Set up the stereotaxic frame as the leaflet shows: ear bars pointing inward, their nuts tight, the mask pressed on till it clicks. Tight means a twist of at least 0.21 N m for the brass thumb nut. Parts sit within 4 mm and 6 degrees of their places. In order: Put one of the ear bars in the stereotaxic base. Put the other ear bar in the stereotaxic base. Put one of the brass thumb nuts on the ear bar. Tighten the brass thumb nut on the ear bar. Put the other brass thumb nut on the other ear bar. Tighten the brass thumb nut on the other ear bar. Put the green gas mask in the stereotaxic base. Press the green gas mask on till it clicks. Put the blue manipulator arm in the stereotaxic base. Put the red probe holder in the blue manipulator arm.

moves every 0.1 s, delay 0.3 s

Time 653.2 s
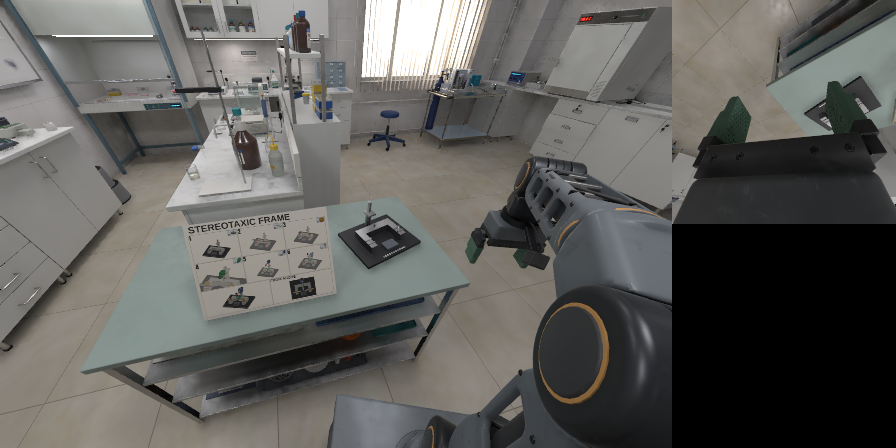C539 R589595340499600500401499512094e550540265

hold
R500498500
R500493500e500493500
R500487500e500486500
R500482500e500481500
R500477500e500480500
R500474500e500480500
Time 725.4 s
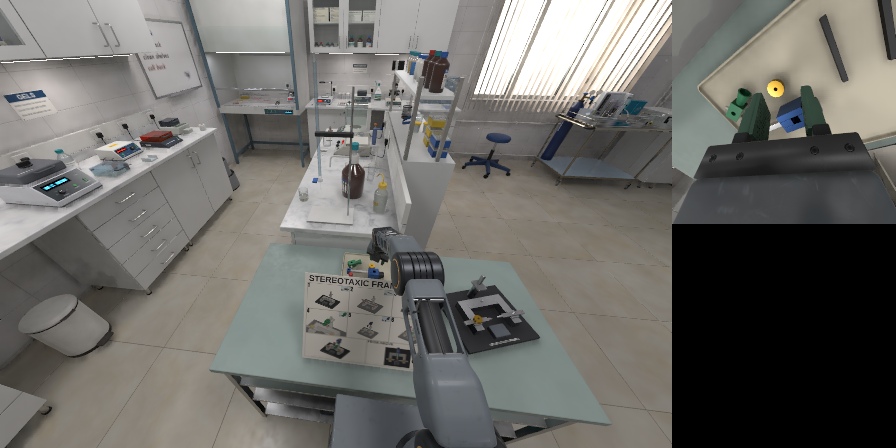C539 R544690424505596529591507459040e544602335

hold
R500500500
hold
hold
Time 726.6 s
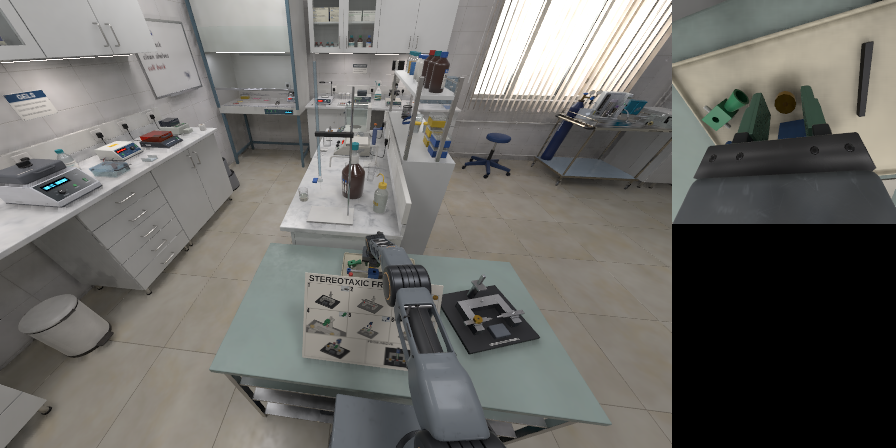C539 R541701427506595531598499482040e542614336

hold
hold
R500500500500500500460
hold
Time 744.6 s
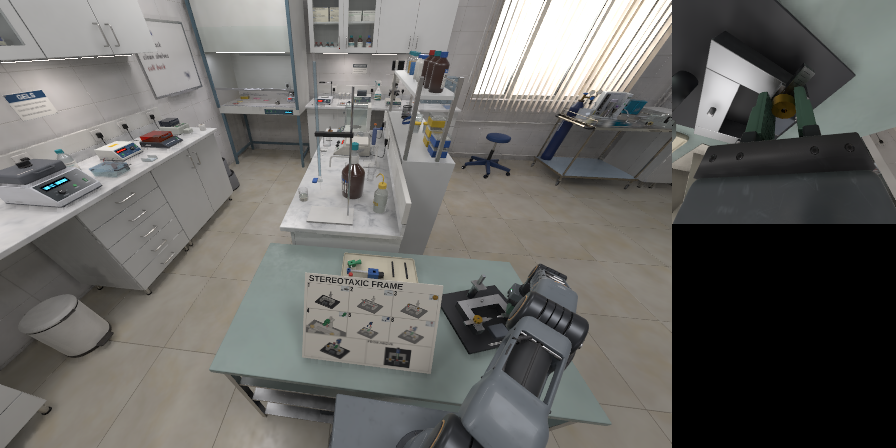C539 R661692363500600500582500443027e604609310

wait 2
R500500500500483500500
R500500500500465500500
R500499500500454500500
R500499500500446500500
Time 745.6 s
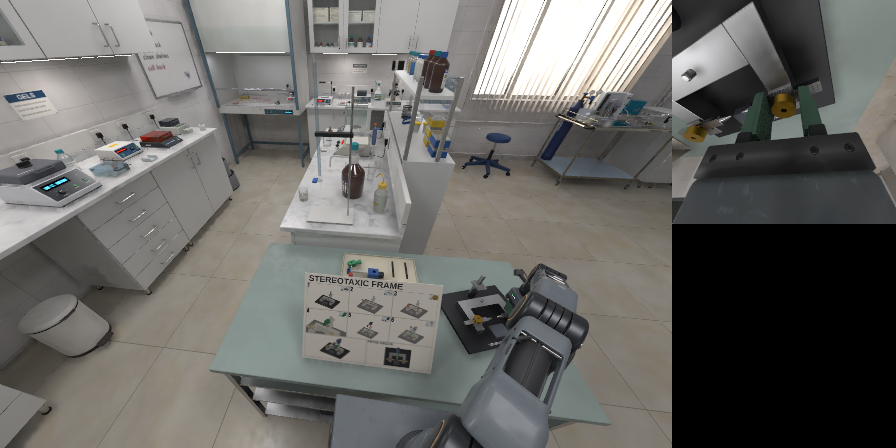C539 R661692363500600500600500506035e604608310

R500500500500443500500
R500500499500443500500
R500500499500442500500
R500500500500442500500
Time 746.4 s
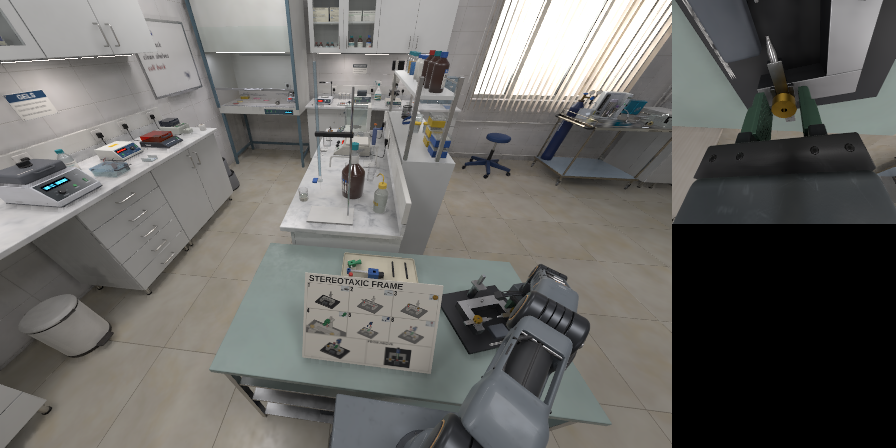C539 R661692362500600500473500596035e604608310

R500500500499443500500
R500500500499442500500
R499500500500442500500
R500500500500442500500
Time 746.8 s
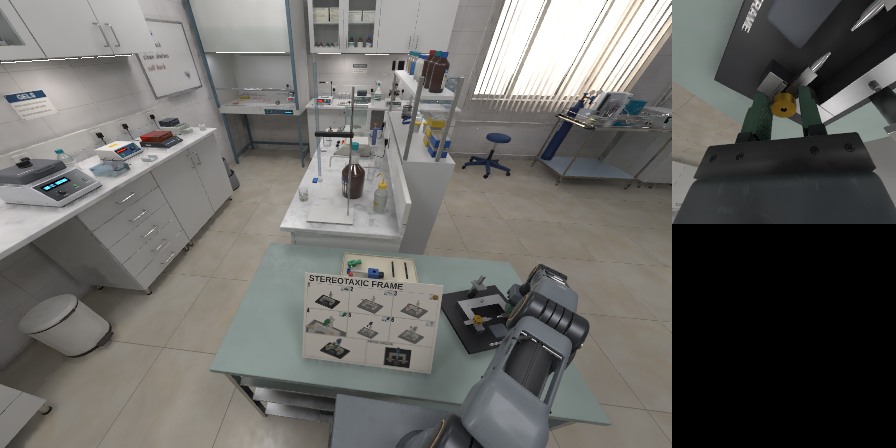C539 R661692362500600500408500540035e604608310

R500499500499443500500
R500500500499443500500
R500500500500442500500
R500500500500443500500
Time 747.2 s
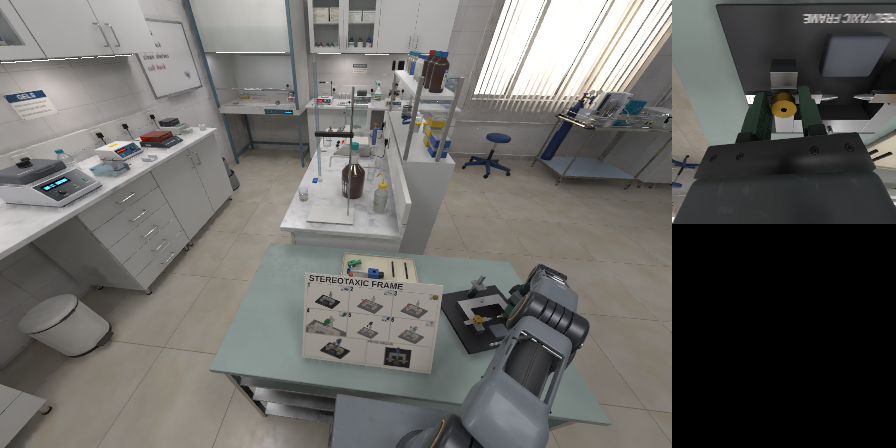C539 R661692363500600500411500454035e604608310

R500500500500450500500
R500500500500460500465
R500500500500478500500
R500500500500493500500
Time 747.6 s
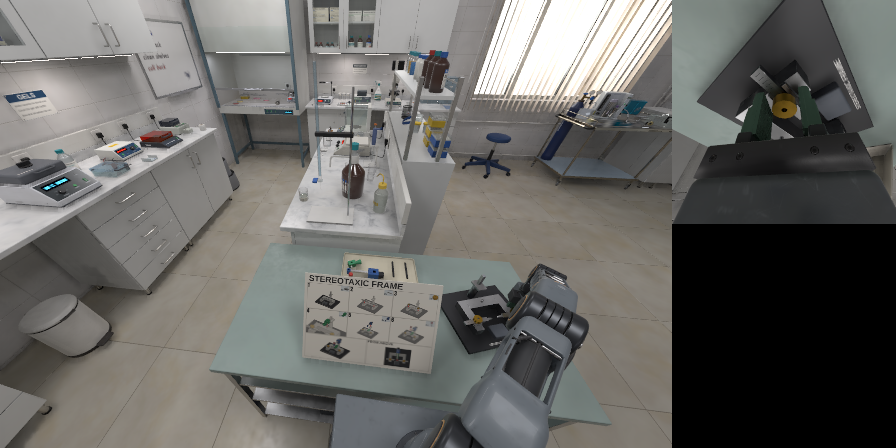C539 R661692363500600500479500402035e604608310

hold
hold
hold
hold
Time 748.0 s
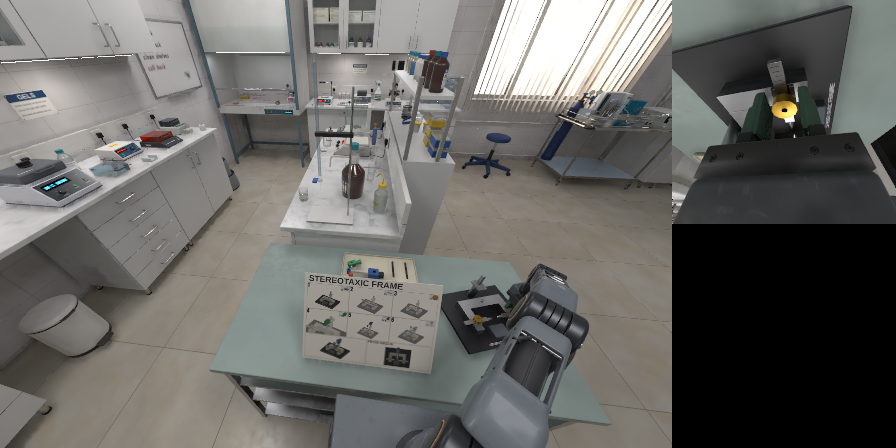C539 R661692363500600500517500402030e604608310

hold
R500500500500517500500
R500500500500535500500
R500500500500547500500
R500500500501554500500
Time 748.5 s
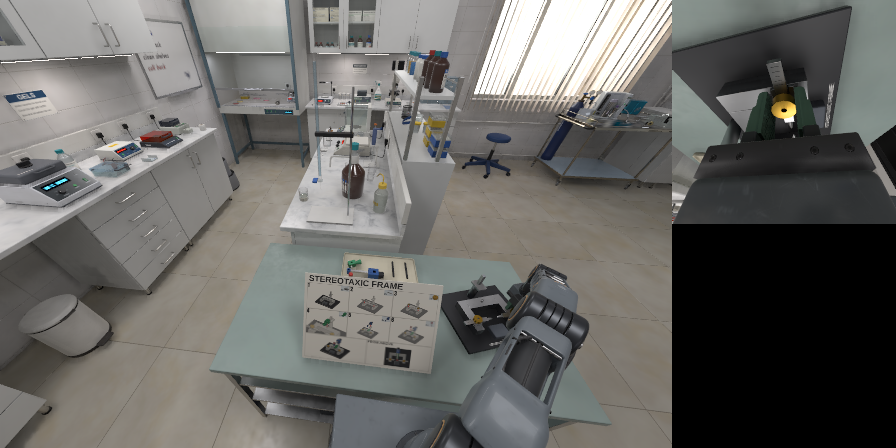C539 R661692362500600500514500401027e604608310

R500500500501557500500
R500500500500558500500
R500500501500557500500
R500500501501557499500
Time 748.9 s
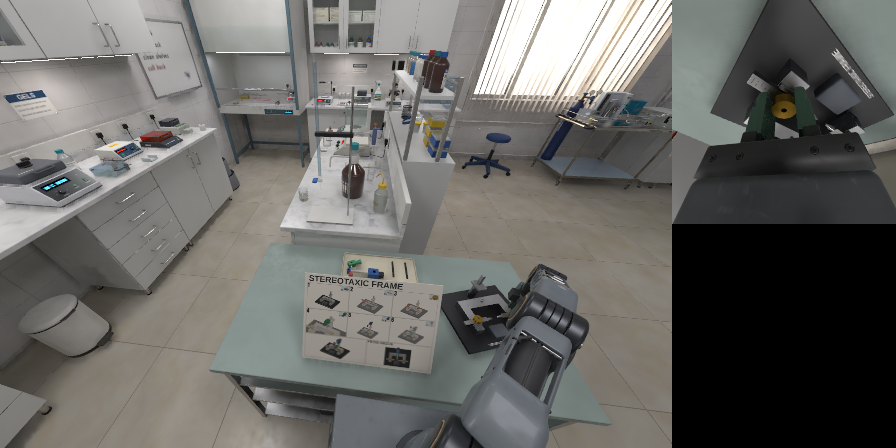C539 R661692362500600500442500418027e604608310

R500500501501558499500
R500500501500558500500
R500500501500557500500
R500500501501558500500
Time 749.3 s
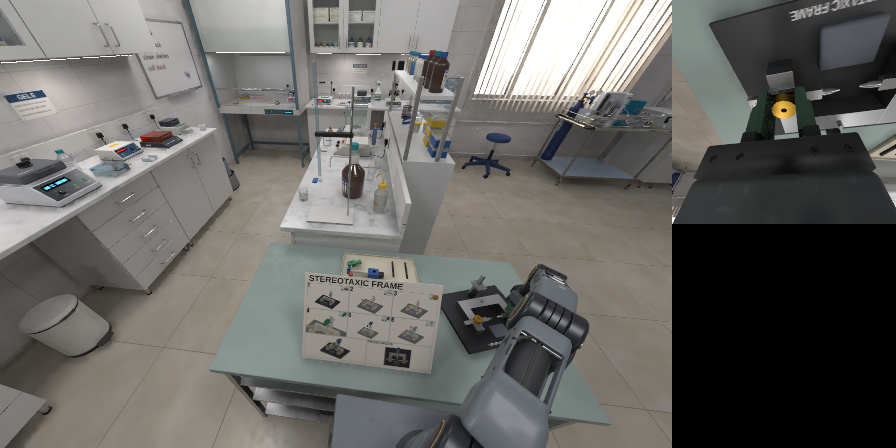C539 R661692362500600500400500493027e604608310

R500500500501558499500
R500500500501558499500
R500500500500558500500
R500500500501557500500
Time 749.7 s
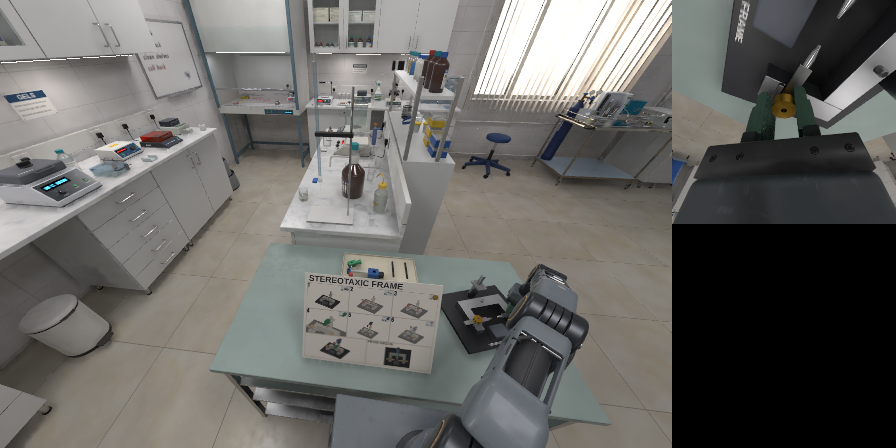C539 R661692362500600500432500573027e604608310

R500500500501557500500
R500500500501558500500
R500500500501558500500
R500500500501558500500
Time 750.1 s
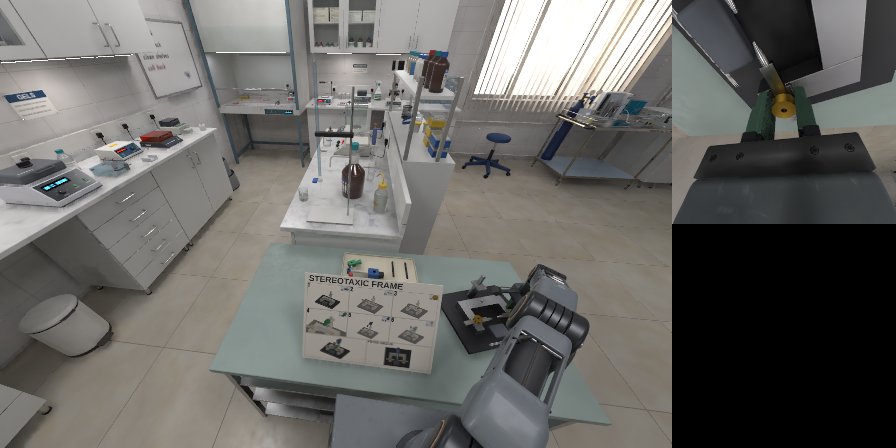C539 R661692362500600500514500599027e604608310

R500500500501558500500
R500500500501557499500
R500500500501557499500
R500500500501556500500
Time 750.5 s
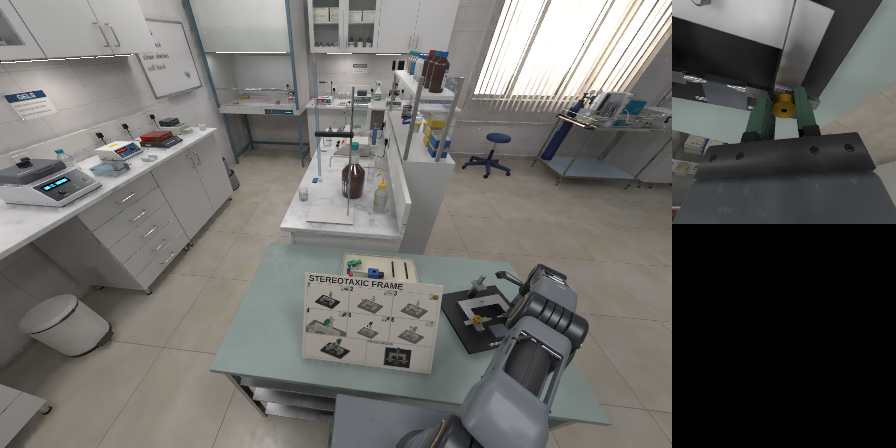C539 R661692362500600500586500551027e604608310

R500500500500550500500
R500500500500541500510
R500500500500523500508
R500500500500507500500
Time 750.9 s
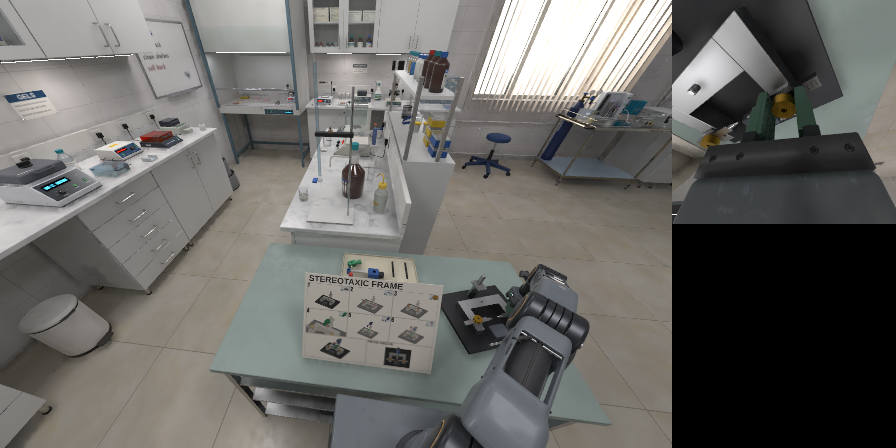C539 R661692362500600500595500469027e604608310

hold
hold
hold
hold
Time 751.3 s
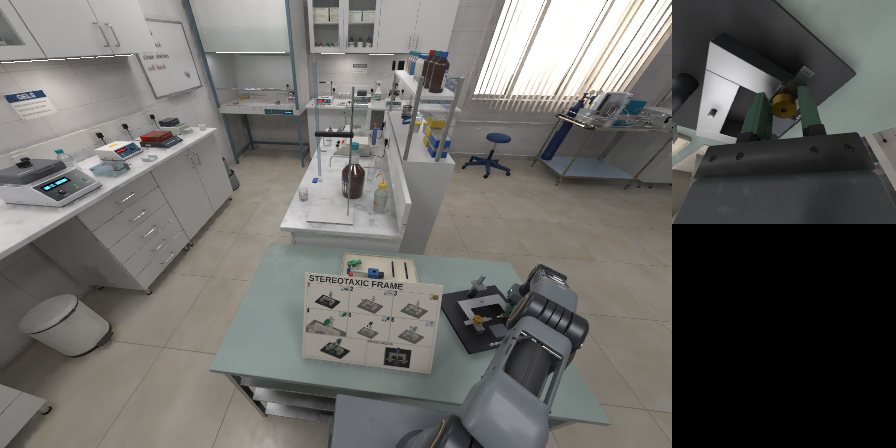C539 R661692362500600500582500442037e604608310

hold
R500500500500484500500
R500500500500465500500
R500500500500453500500
R500499500500446500500
R500500500499443500500
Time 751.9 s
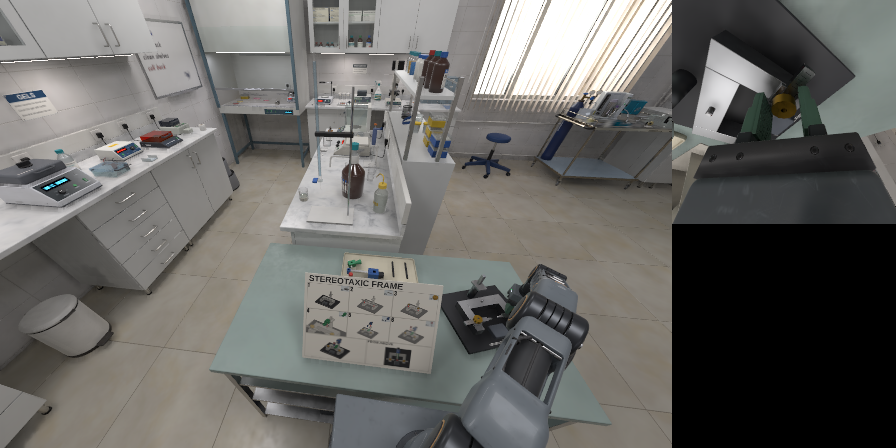C539 R661692362500600500587500451035e604608310

R500500500499443500500
R500500500500442500500
R500500500500442500500
R500500500500443500500
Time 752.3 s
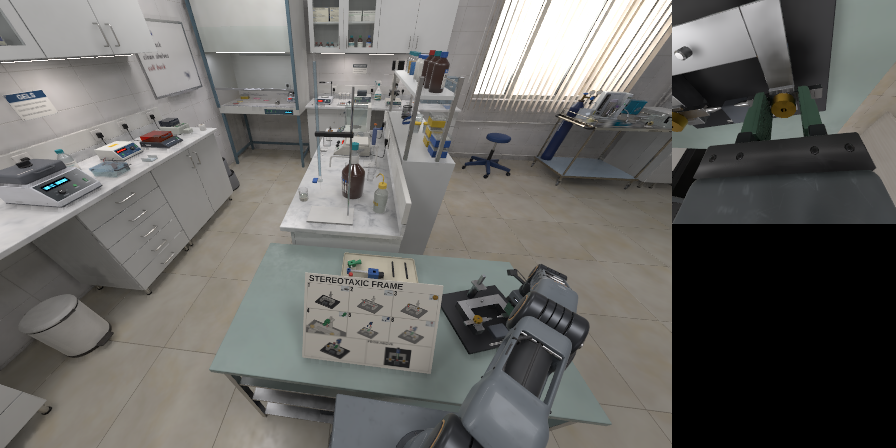C539 R661692362500600500596500528035e604608310

R500500500500442500500
R500500500499442500500
R500500500499443500500
R500500500500443500500
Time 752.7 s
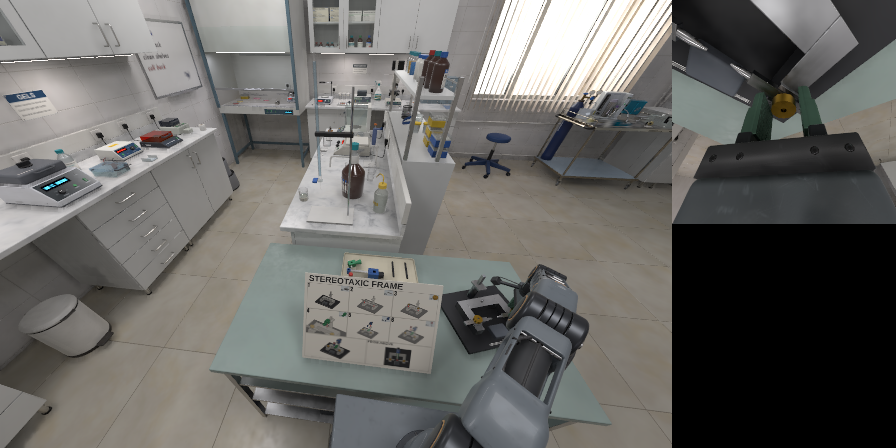C539 R661692363500600500539500592035e604608310

R500500500500442500500
R500499500499442500500
R499500500499443500500
R500500500500443500500
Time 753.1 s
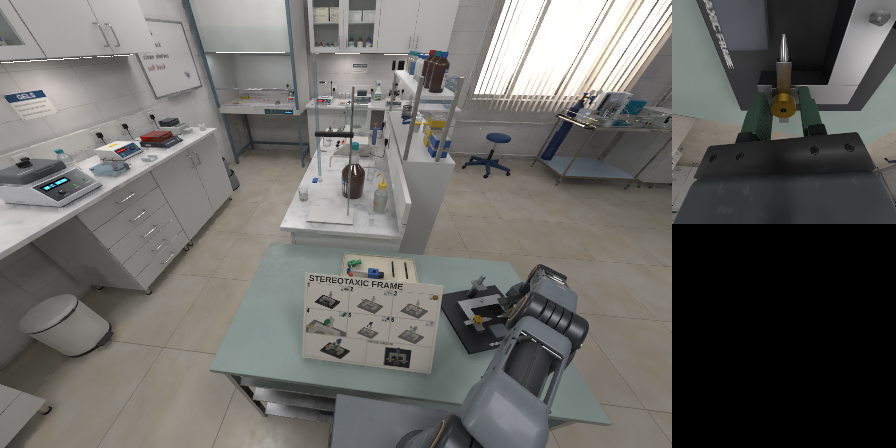C539 R661692362500600500453500588035e604608310

R500500500500442500500
R500500500499442500500
R500500500499442500500
R500500500500442500500
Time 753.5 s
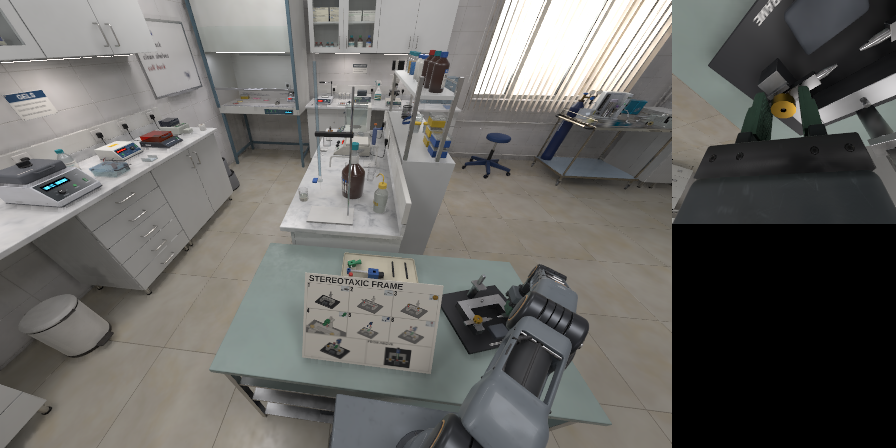C539 R661692363500600500402500519035e604608310

R500500500500443500500
R500500500500443500500
R500500500499443500500
R500500500499450500500
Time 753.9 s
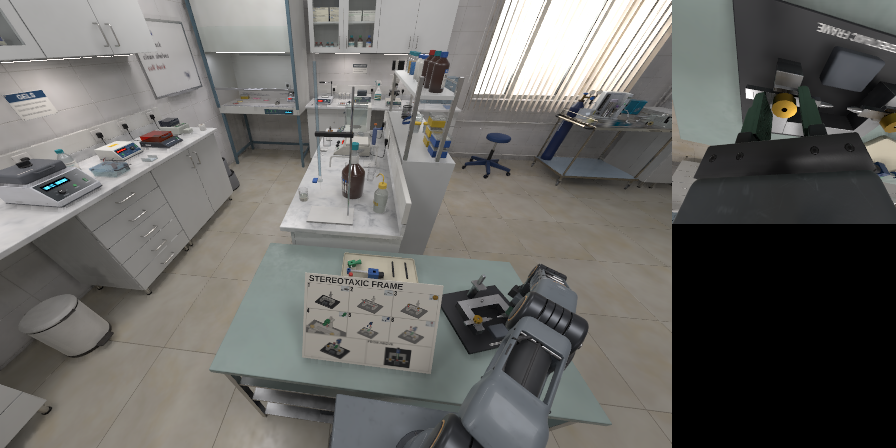C539 R661692363500600500424500435035e604608310

R500500500500460500465
R500500500500477500500
hold
hold
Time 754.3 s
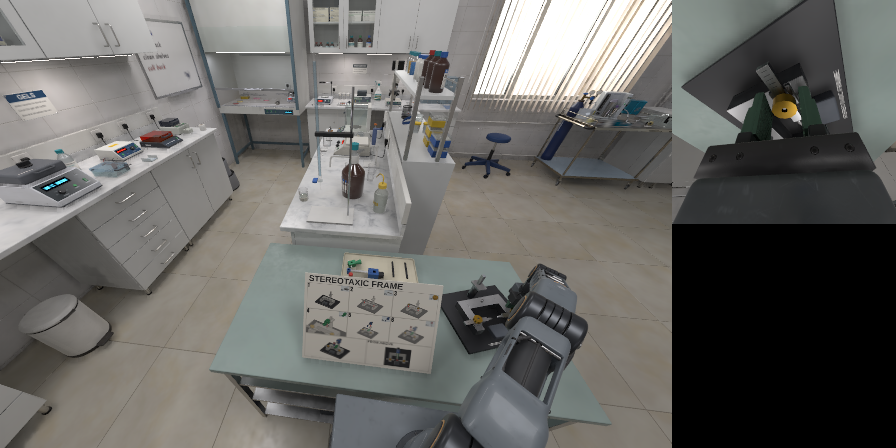C539 R661692363500600499497499400035e604609310

hold
hold
hold
hold
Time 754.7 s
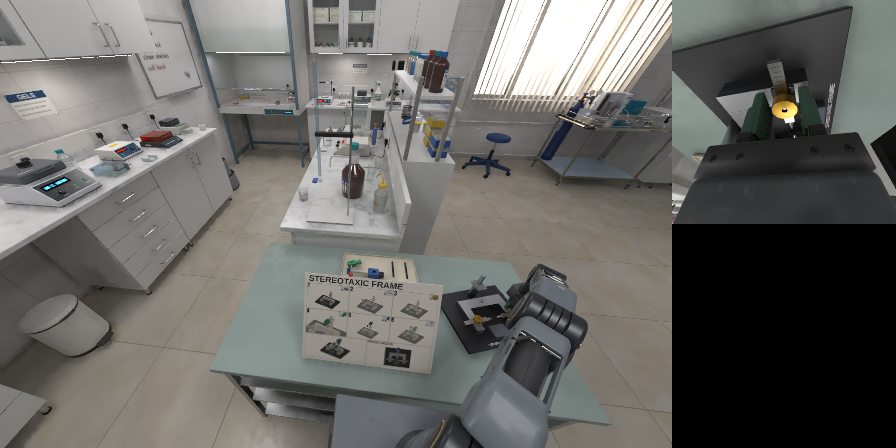C539 R661692363500600500517500402035e604609310

hold
hold
hold
hold
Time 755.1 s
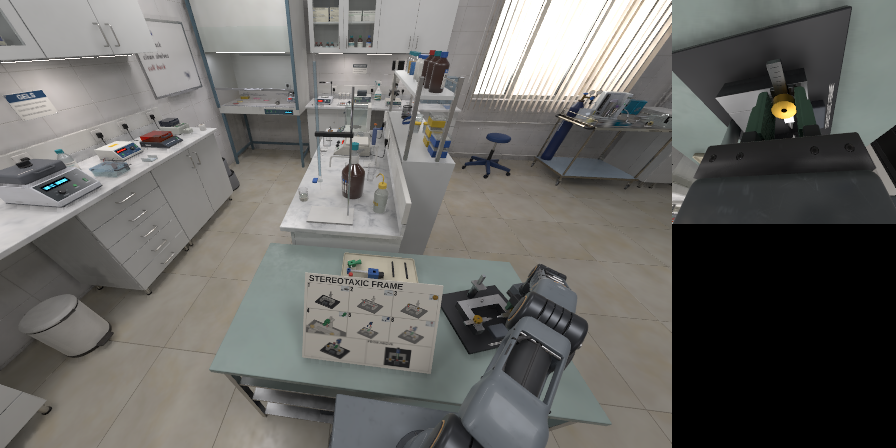C539 R661692362500600500517500401027e604609310

R500500500501517500500
R500500500501535500500
R500500500500546500500
R500500500501554500500
R500500500501557500500
R500500501500557500500
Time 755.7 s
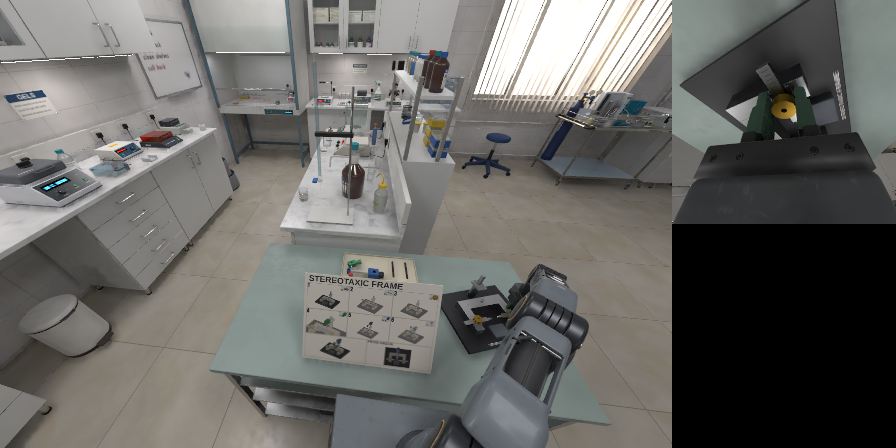C539 R661692362500600500482500402027e604608310

R500500501500558500500
R500500501501558499500
R500500501501558499500
R500500501501558500500
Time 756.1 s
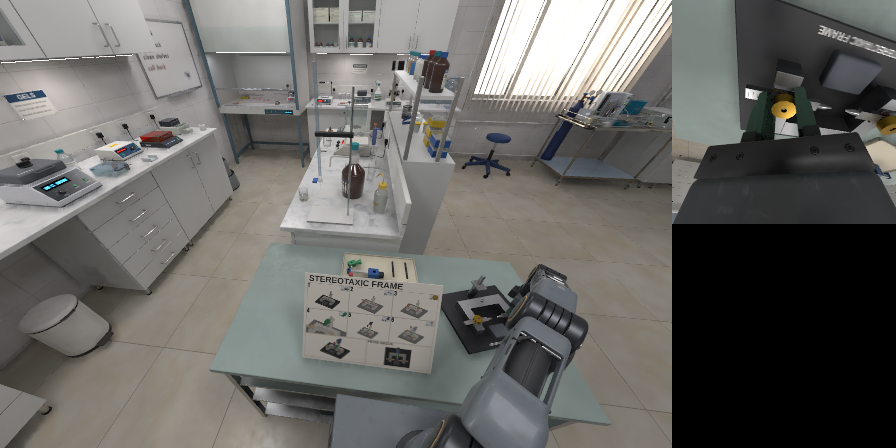C539 R661692362500600500413499451027e604609310

R500500501500557500500
R500500501500557500500
R500500501501558500500
R500500501501558499500
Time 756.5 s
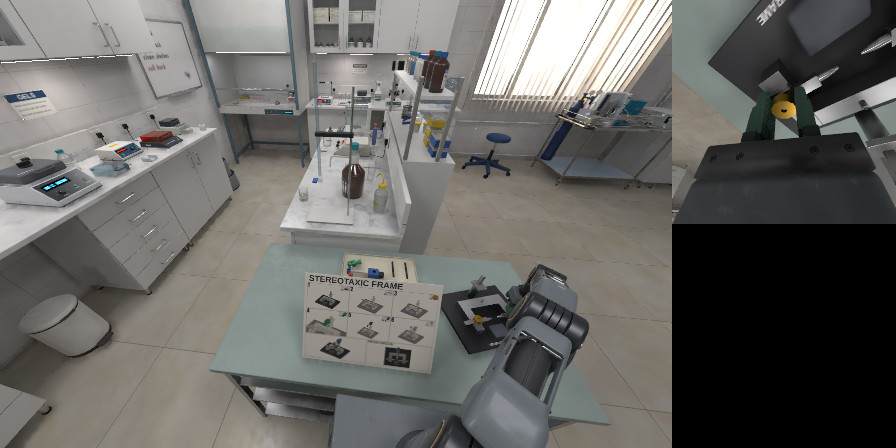C539 R661692362500600500407500537027e604608310

R500500500501558499500
R500500500501558500500
R500500500501558500500
R500500500501557500500
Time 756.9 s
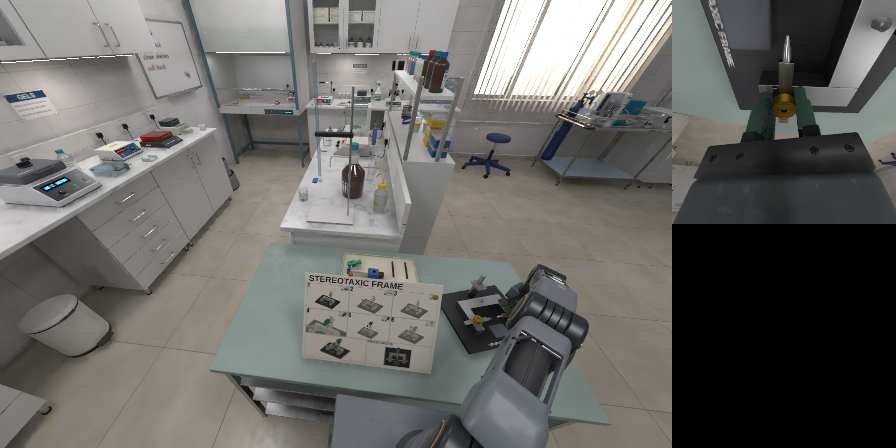C539 R661692362500600500470500595027e604608310

R500500500501557500500
R500500500501558500500
R500500500501558500500
R500500500501558499500
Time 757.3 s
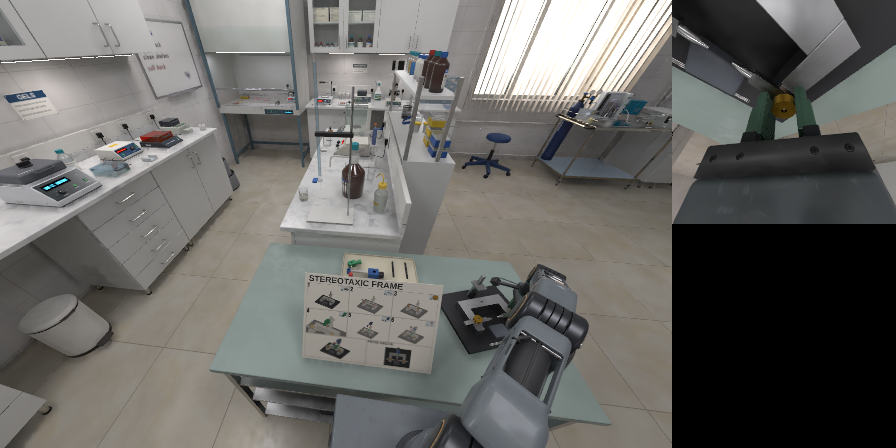C539 R661692362500600500555500584027e604608310

R500500500501558499500
R500500500500556500500
R500500500500550500500
R500500500500540500510
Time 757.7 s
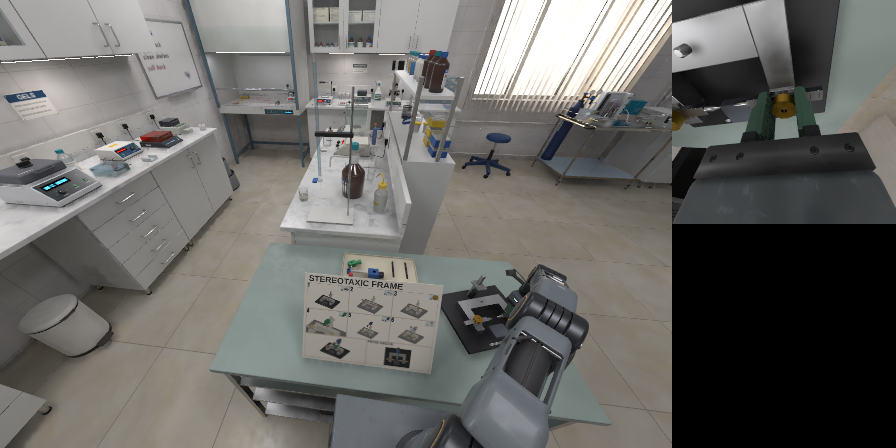C539 R661692362500600500600500509027e604608310

R500500500500523500508
hold
hold
hold
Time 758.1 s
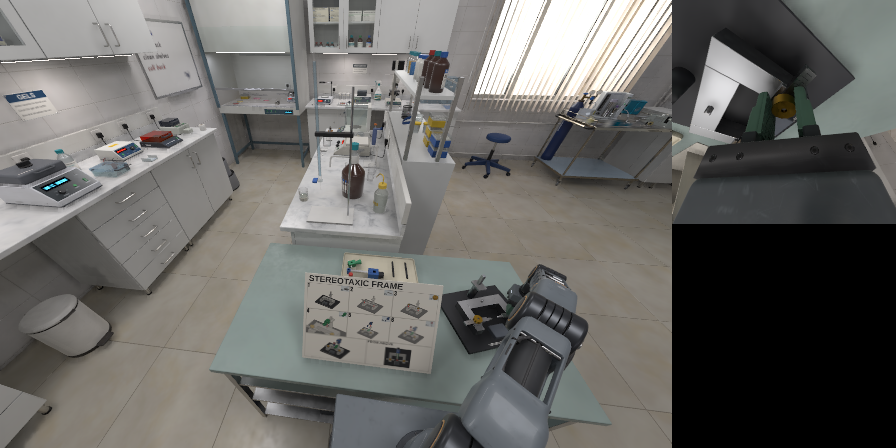C539 R661692362500600500583500445027e604609310

hold
hold
hold
R500500500500485500500
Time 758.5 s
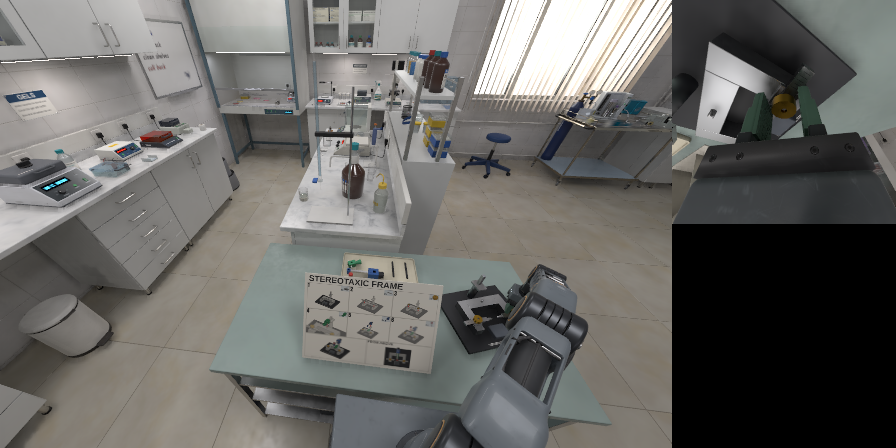C539 R661693362500600500582500443035e604609310

R500500500500468500500
R500499500500456500500
R500499500500449500500
R500500500500447500500
R500500500500447500500
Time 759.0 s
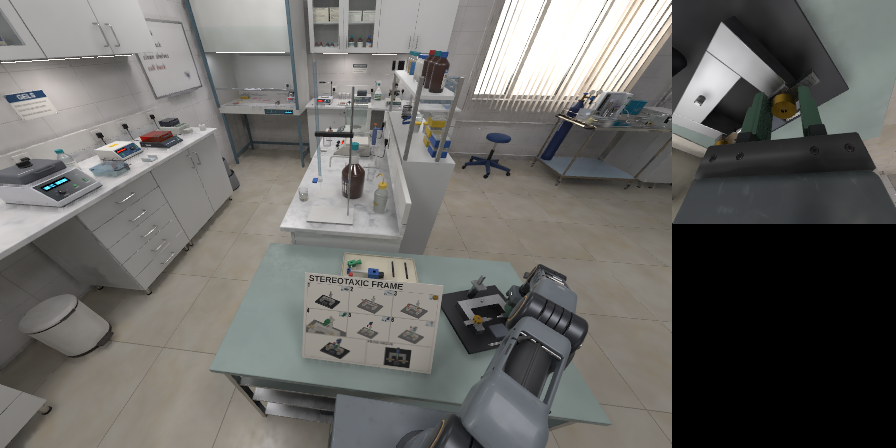C539 R661693362500600500596500472035e604609310

R500500500500446500500
R500500500499446500500
R500500500499446500500
R500500500500446500500
